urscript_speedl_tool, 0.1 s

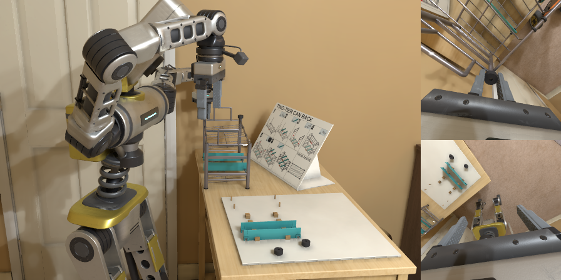R 2 266 1077, 0 100 0, -31 0 -95, 110. L -20 535 2009, 0 100 0, -87 0 -50, 26. Base. Camera 742, 0 31 95, 100 -1 0

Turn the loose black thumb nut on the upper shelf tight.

speedl(in_tool([0.000, 0.000, 0.000, 0.00, 0.00, 0.00]), a=5) # right
rq_move(0) # right
speedl(in_tool([-0.003, 0.003, 0.000, 0.00, -0.02, -0.03]), a=5) # left
rq_move(147) # left
set_base([0.000, 0.000, 0.00])
